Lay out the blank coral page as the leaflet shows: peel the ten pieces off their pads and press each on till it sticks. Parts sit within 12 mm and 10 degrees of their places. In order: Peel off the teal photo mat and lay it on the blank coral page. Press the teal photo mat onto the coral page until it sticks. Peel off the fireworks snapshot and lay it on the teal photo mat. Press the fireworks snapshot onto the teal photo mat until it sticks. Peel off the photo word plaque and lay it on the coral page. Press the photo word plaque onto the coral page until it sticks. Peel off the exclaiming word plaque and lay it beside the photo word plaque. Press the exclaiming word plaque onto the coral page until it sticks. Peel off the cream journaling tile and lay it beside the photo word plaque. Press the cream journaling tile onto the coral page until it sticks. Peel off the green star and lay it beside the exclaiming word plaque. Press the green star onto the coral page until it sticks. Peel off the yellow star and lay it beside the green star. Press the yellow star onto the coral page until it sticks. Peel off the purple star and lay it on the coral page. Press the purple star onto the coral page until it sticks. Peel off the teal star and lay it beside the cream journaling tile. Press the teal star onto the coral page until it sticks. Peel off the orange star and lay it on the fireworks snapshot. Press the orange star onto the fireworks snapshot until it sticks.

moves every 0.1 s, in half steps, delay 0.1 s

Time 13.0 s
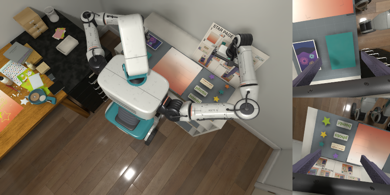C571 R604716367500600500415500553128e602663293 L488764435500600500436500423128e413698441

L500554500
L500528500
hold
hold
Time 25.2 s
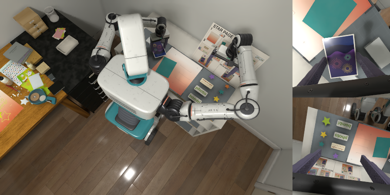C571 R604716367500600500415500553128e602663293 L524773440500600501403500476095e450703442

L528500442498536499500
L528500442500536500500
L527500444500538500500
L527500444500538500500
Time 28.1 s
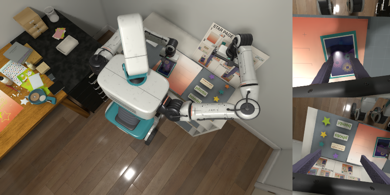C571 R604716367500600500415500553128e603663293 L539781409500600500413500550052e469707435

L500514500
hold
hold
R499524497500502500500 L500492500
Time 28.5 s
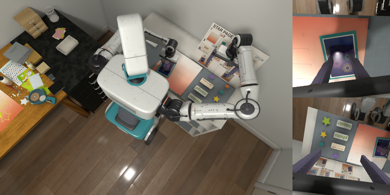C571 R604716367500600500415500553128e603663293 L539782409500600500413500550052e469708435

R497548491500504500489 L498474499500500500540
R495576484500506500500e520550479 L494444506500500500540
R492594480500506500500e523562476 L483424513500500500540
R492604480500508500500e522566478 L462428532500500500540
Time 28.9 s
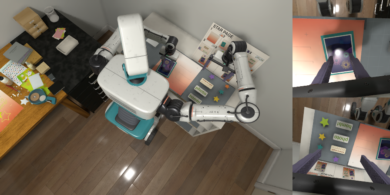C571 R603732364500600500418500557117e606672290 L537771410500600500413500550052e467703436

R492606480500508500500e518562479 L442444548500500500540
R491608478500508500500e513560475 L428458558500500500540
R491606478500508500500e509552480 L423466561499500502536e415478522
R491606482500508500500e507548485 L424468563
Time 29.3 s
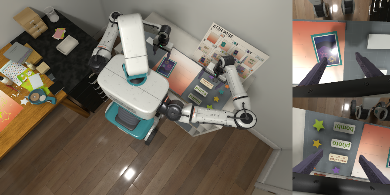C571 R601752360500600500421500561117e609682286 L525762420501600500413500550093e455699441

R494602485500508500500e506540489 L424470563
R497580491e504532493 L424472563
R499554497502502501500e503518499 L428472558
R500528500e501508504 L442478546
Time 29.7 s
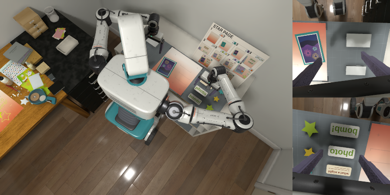C571 R600772358500600500423500564117e610691284 L508755434500600500413500550128e436695444

Re499498502 L462484532
R500500500500500500500 L482492515
L494498504
hold
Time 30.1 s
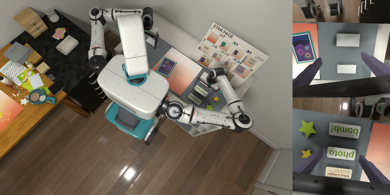C571 R600774358500600500424500565117e610691285 L501753440500600500413500550128e427694443

hold
R500514500
R500526500500498500500
R500526500e503516505
R500520500e502518501
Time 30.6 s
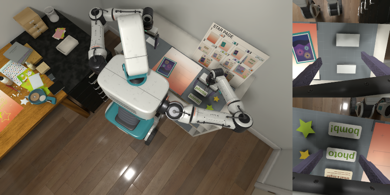C571 R600778358500600500423500564117e611693286 L501753440500600500413500550128e427694443

R500512500
hold
hold
R500500500500500500478
hold
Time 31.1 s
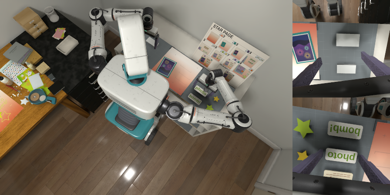C571 R600780358500600500423500564117e611694286 L501753440500600500413500550128e427694443

hold
hold
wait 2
R500498500500500500495
R500488500
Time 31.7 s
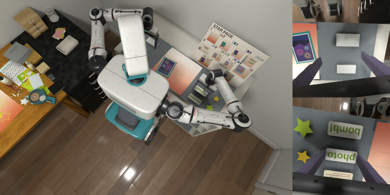C571 R600780358500600500423500564099e611694286 L501753440500600500413500550128e427694443

R497478503
R484470524
R467466548
R453476571
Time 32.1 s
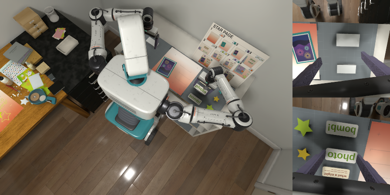C571 R597774363500600500423500564099e611691291 L501753440500600500413500550128e427694443

R446492581
R442500586e496480606
R441502588e488482606
R442508586e481488601
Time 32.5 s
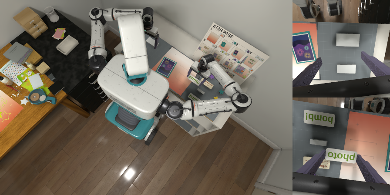C571 R584773381500600499423501564099e610686314 L501752440500600500413500550128e427694443

R446518579
R465532554
R483544526
R496538507
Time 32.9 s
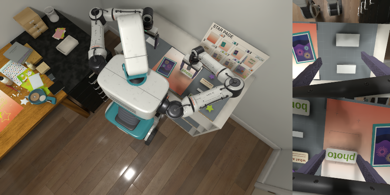C571 R576779393500600499423500564099e607689329 L501753440500600500413500550128e427694443

R499524502
hold
hold
hold
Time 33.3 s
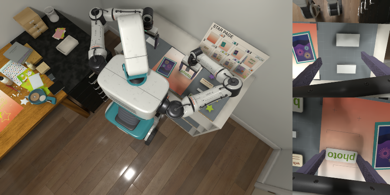C571 R576782394500600500423500564099e607690330 L501753440500600500413500550128e427694443

R502500501500500500510
R500502500500500500508
hold
R501500498
R500494500
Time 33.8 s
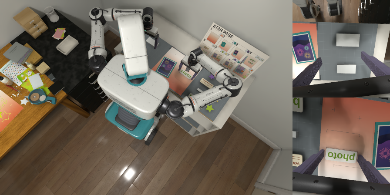C571 R576783394500600500423500564109e607690330 L501753440500600500413500550128e427694443

R500484500
R500484500500500500462
R500494500
R500504500
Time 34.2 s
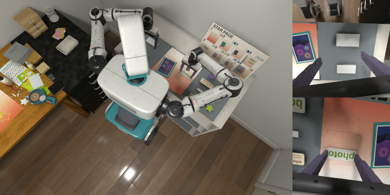C571 R576780394500600500423500564069e607689329 L501753440500600500413500550128e427694443

R500504500500500500487
hold
R500502500
R500510500
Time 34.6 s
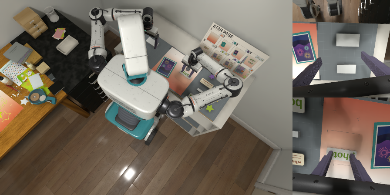C571 R576781394500600500423500564056e607690329 L501753440500600500413500550128e427694443

R500516500
R500512500
hold
hold
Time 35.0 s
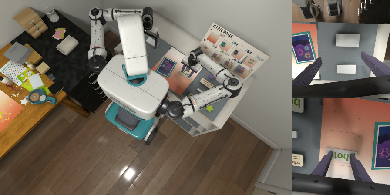C571 R576782394500600500423500564056e607690329 L501753440500600500413500550128e427694443

R500492500
R501474498500500500540
R504452482500500500540
R509442461500500500540e508468456
R516460434500500500540
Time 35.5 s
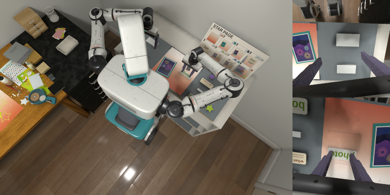C571 R576775391500600500423500564064e608686324 L501753440500600500413500550128e427694443

R520484410500500500540
R523498400500500500521
R523500398
R523500400
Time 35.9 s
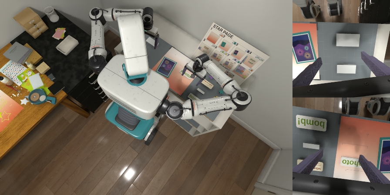C571 R581771372500600501423499564117e612688301 L501753440500600500413500550128e427694443

R523500400
R523504400497502501500
R521506406
R516512432
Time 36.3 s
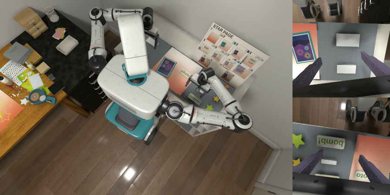C571 R586772350499600501424499565117e608696275 L501753440500600500413500550128e427694443

R510518459
R504514482496500499500
R502506494
hold
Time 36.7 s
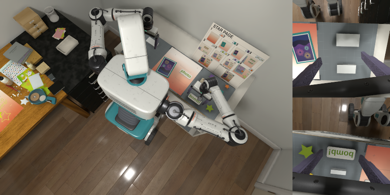C571 R587774342500600501424499565117e606699269 L501753440500600500413500550128e427694443

hold
R502514501
R502526501500498500500
R500526500
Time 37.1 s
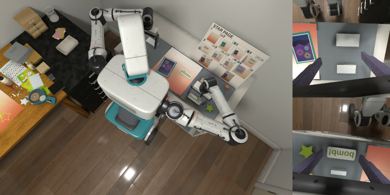C571 R588776342500600500424500565117e606699270 L501753440500600500413500550128e427694443

R500520500
hold
hold
hold
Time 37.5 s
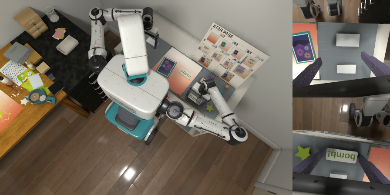C571 R588780342500600500423500564117e606699271 L501753440500600500413500550128e427694443

R498500499500500500479
hold
hold
hold
hold
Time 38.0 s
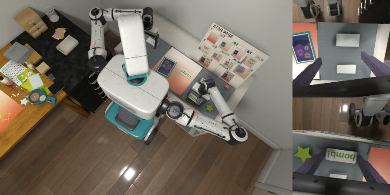C571 R587780342500600500423500564099e606699271 L501753440500600500413500550128e427694443

hold
R502494501500500500495
R500484500
R493472515
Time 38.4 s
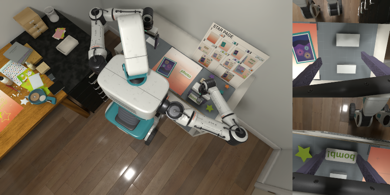C571 R588778342500600500423500564099e606699270 L501753440500600500413500550128e427694443

R480466542
R468472570e528452592
R460486588
R456496595
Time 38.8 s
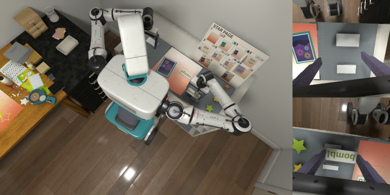C571 R581773356500600499423501564099e611691289 L501753440500600500413500550128e427694443

R451502597
R453504598
R455510597e485486613
R463524578e482494593
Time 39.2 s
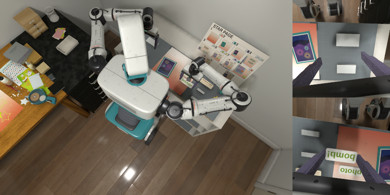C571 R571774377500600499423501564099e610686316 L501753440500600500413500550128e427694443

R478542546
R492546518
R499532504
R500516500
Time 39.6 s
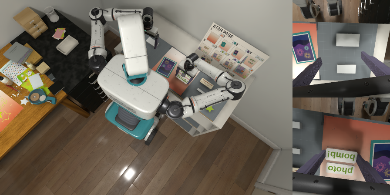C571 R568781383500600499423500564099e608688325 L501753440500600500413500550128e427694443

hold
hold
hold
R502500501500500500510
R502500501500500500508
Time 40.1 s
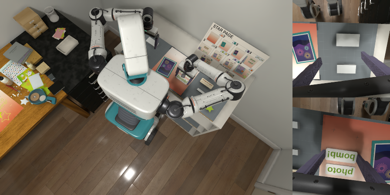C571 R568782383500600500423500564099e608689325 L501753440500600500413500550128e427694443

hold
hold
hold
hold
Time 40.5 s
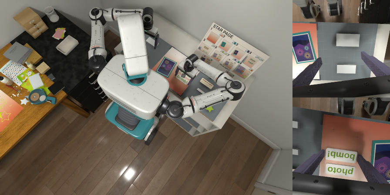C571 R568782383500600500423500564107e608689325 L501753440500600500413500550128e427694443

R500496500
R500484500
R498484499500500500462
R498496499
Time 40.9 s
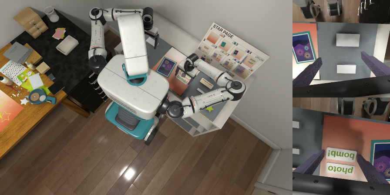C571 R568780383500600500423500564096e608688324 L501753440500600500413500550128e427694443

R500504500
hold
R500502500
R500500500500500500487
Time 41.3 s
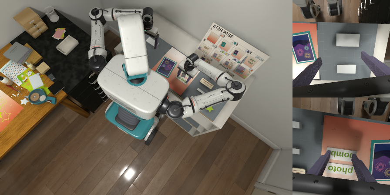C571 R568781383500600500423500564069e608688324 L501753440500600500413500550128e427694443

R500500500
R500502500
R500510500
R500516500
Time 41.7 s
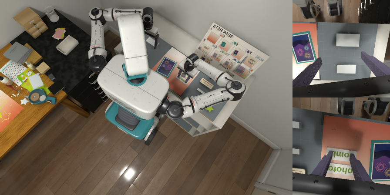C571 R568781383500600500423500564056e608688324 L501753440500600500413500550128e427694443

R500512500
hold
hold
R500492500
R504474499500500500540
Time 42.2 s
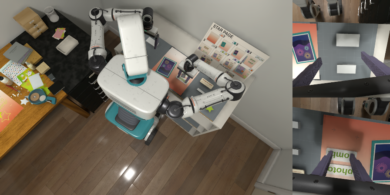C571 R568782383500600500423500564056e608689324 L501753440500600500413500550128e427694443

R520452496500500500540
R544442489500500500540
R573460482500500500540
R597484480500500500540e511500434
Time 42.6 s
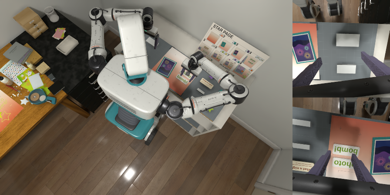C571 R577772381500600500423500564088e610686315 L501753440500600500413500550128e427694443

R607498477500502500529e508506437
R607500477e506510445
R607502477
R601504477
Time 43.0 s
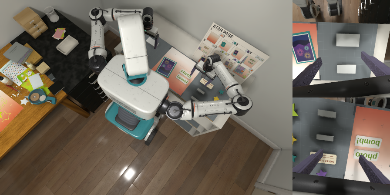C571 R598771376499600501424499565117e611687305 L501753440500600500413500550128e427694443

R576512481499502497500
R546518490
R520514496
hold
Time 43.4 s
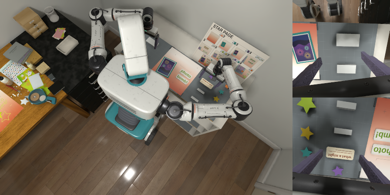C571 R612774373500600500424500565117e612690299 L501753440500600500413500550128e427694443

hold
R500500500
R500502500
R500514500500498500500
R501526498500496500500
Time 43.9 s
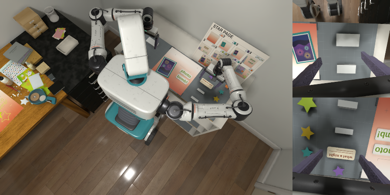C571 R612775373500600500424500565117e612691300 L501753440500600500413500550128e427694443

R503526499
R500520500
hold
hold
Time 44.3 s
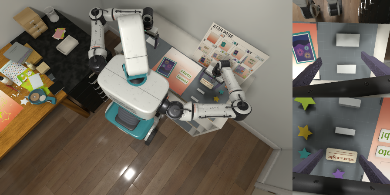C571 R613779373500600500423500564117e612692300 L501753440500600500413500550128e427694443

hold
R502500501500500500478
hold
hold
hold
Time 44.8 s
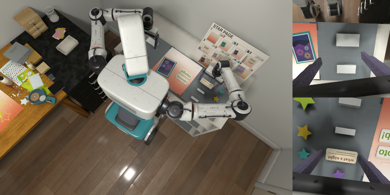C571 R613780373500600500423500564099e612692300 L501753440500600500413500550128e427694443

hold
hold
R500494500500500500495
R500484500
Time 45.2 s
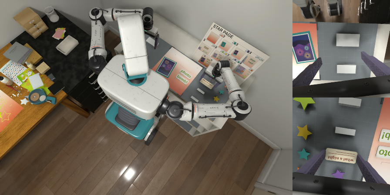C571 R613779373500600500423500564099e612692300 L501753440500600500413500550128e427694443

R490474511
R473466529
R457470547e496478549
R443486563e493476565
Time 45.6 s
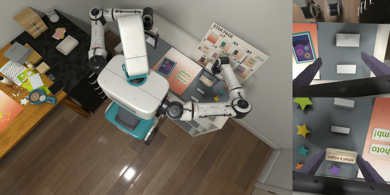C571 R608773378500600500423500564099e612689305 L501753440500600500413500550128e427694443

R436498571
R435502573
R435500575
R433500575
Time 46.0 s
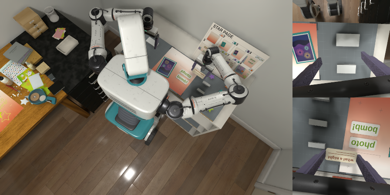C571 R593773394500600499423501564099e608687323 L501753440500600500413500550128e427694443

R436506571
R440516566e470506572
R453528552e472506558
R476540528
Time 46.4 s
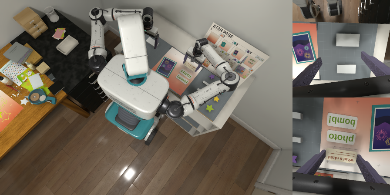C571 R582775407500600499423501564099e603688336 L501753440500600500413500550128e427694443

R492540510
R499528502
R500514500
hold
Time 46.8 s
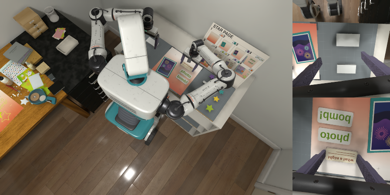C571 R580782410500600500423500564099e601691342 L501753440500600500413500550128e427694443

hold
hold
R500500500500500500510
R500500500500500500508
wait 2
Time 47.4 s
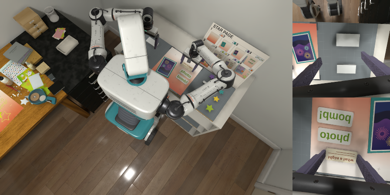C571 R580783410500600500423500564109e601691342 L501753440500600500413500550128e427694443

R500494500
R500484500
R500484500500500500462
R502494501
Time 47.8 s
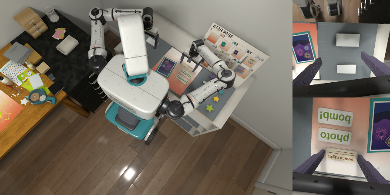C571 R580781410500600500423500564107e601691341 L501753440500600500413500550128e427694443

R502504501
R500504500
hold
R500500500500500500487
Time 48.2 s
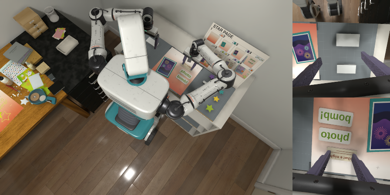C571 R580781410500600500423500564069e601690341 L501753440500600500413500550128e427694443

R500500500
R500502500
R500508500
R500516500
